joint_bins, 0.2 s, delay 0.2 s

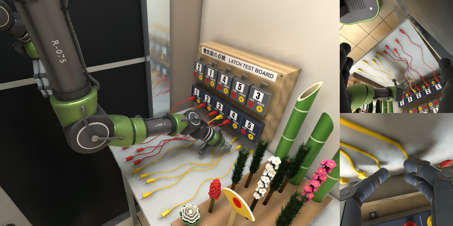R joints 58 -4 78 -53 -38 -44, 324 -659 805, 54 -52 -66, 76 64 12, 22, tips 0 -20 146, 12 19 147, -12 19 147. L joints -60 -2 140 -25 -94 -144, 309 -91 1113, 8 -21 -97, 96 -26 14, 126, tips 0 75 145, 12 -74 147, -12 -74 147. Torso joints 727. Base. Camera -282 -404 1370, 83 -4 -56, -5 -100 0

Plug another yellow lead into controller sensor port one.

132 119 137 130 131 124 46 128 128 128 128 128 128 128 128 128 128 128 128 128 128 128 255 128 128 128 128 128 128 128 128 128 128 128 128 128
